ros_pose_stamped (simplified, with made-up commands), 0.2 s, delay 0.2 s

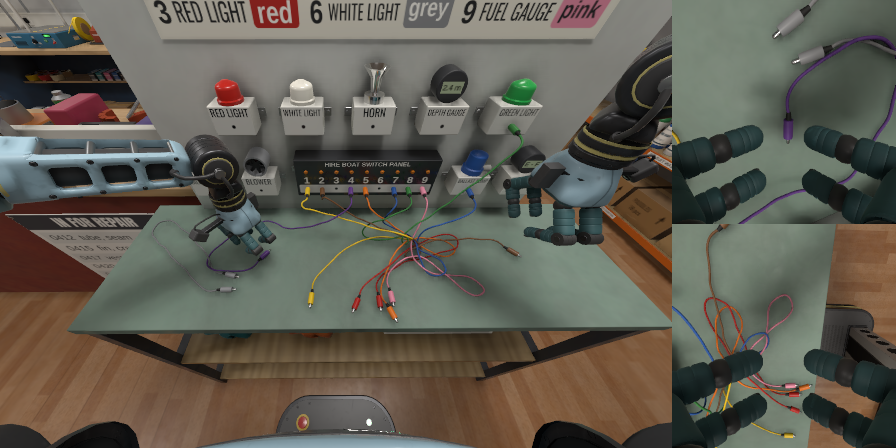R 374 -318 220, -1 0 -100, -100 -4 1, 25, tips 19 -21 109, 19 21 109, -19 21 109, -19 -20 109. L 445 197 81, -1 -1 -100, 58 81 -1, 25, tips 19 20 109, 19 -21 109, -19 -21 109, -19 21 109. Base. Head 0 48. Camera 131 0 503, 67 0 -74, 0 -100 0
right_pose: {position: {x: 0.3745, y: -0.3178, z: 0.2200}, orientation: {x: 0.722, y: -0.692, z: -0.003, w: 0.002}}
right_gripper: {position: 0.0254}
right_thumb: {thumb_x: 0.0186, thumb_y: -0.0211, thumb_z: 0.1089}
right_index: {index_x: 0.0186, index_y: 0.0206, index_z: 0.1089}
right_middle: {middle_x: -0.0186, middle_y: 0.0210, middle_z: 0.1086}
right_ring: {ring_x: -0.0186, ring_y: -0.0203, ring_z: 0.1089}
left_pose: {position: {x: 0.4446, y: 0.1974, z: 0.0811}, orientation: {x: -0.304, y: -0.953, z: 0.004, w: 0.002}}
left_gripper: {position: 0.0252}
left_thumb: {thumb_x: 0.0186, thumb_y: 0.0203, thumb_z: 0.1092}
left_index: {index_x: 0.0186, index_y: -0.0211, index_z: 0.1088}
left_middle: {middle_x: -0.0186, middle_y: -0.0205, middle_z: 0.1092}
left_ring: {ring_x: -0.0186, ring_y: 0.0211, ring_z: 0.1090}
base: {forward: 0.0000, left: 0.0000, turn_left: 0.000}
head: {pan: -0.001, tilt: 0.838}

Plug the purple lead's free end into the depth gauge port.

right_pose: {position: {x: 0.3751, y: -0.3184, z: 0.2195}, orientation: {x: 0.722, y: -0.692, z: -0.003, w: 0.003}}
right_gripper: {position: 0.0256}
right_thumb: {thumb_x: 0.0186, thumb_y: -0.0217, thumb_z: 0.1087}
right_index: {index_x: 0.0186, index_y: 0.0207, index_z: 0.1087}
right_middle: {middle_x: -0.0186, middle_y: 0.0211, middle_z: 0.1085}
right_ring: {ring_x: -0.0186, ring_y: -0.0202, ring_z: 0.1090}
left_pose: {position: {x: 0.4446, y: 0.2041, z: 0.0102}, orientation: {x: -0.309, y: -0.951, z: -0.001, w: 0.004}}
left_gripper: {position: 0.0253}
left_index: {index_x: 0.0186, index_y: -0.0218, index_z: 0.1091}
left_middle: {middle_x: -0.0186, middle_y: -0.0210, middle_z: 0.1091}
left_ring: {ring_x: -0.0186, ring_y: 0.0213, ring_z: 0.1089}
head: {pan: -0.003, tilt: 0.837}
